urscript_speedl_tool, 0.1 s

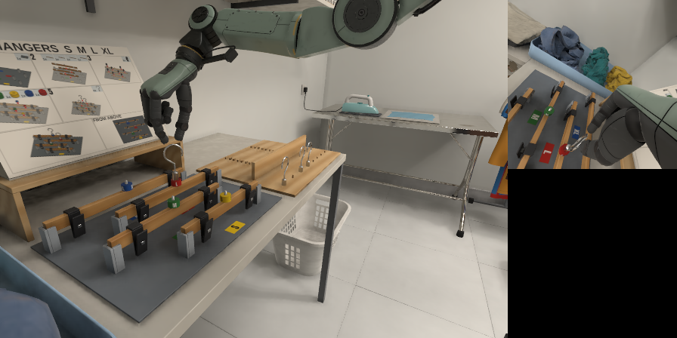R -186 155 622, -2 100 3, -72 1 -69, 6, tips 20 38 149, 21 74 150, 8 52 89, -13 48 79. Base. Camera 346, 1 36 93, 100 -2 0

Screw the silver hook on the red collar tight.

speedl(in_tool([0.000, 0.000, 0.000, -0.11, -0.48, -1.24]), a=5)
rq_move(242)
set_thumb([0.000, 0.000, 0.000])
set_index([0.000, 0.000, 0.000])
set_middle([0.000, 0.000, 0.000])
set_ring([0.000, 0.000, 0.000])
set_base([0.000, 0.000, 0.00])
